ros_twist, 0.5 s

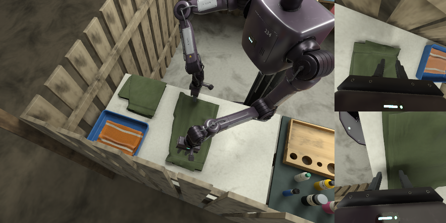R 358 -117 36, 6 7 -100, 67 74 9, 48. L 595 221 147, 34 -1 -94, 79 -53 30, 30. Base. Camera 685 505 1211, -9 -45 -89, -93 36 -9

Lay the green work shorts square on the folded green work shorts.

right_twist: {linear: {x: -0.002, y: -0.004, z: 0.062}, angular: {x: 0.00, y: 0.00, z: -0.05}}
right_gripper: {position: 0.056}
left_twist: {linear: {x: 0.000, y: 0.000, z: 0.000}, angular: {x: 0.00, y: 0.00, z: 0.00}}
left_gripper: {position: 0.030}
cmd_vel: {linear: {x: 0.000, y: 0.000}, angular: {z: 0.000}}
